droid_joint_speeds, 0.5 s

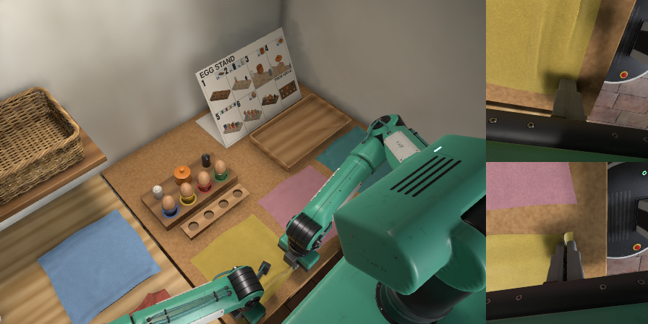R joints 53 45 -103 131 -136 80 3, 301 -159 13, 1 0 -100, -100 0 -1, 2. L joints 62 25 -110 124 51 -81 17, 302 48 13, -1 0 -100, -100 1 1, 0. Torso joints 719. Base. Camera 90 266 1070, 44 -43 -79, -69 -72 1

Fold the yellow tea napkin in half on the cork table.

[0.00, 0.00, 0.00, 0.00, 0.00, 0.00, 0.00, 0.97, 0.05, -0.01, 0.02, 0.03, 0.06, -0.02, 0.00, 0.75, 0.000, 0.000, 0.000, 0.000]
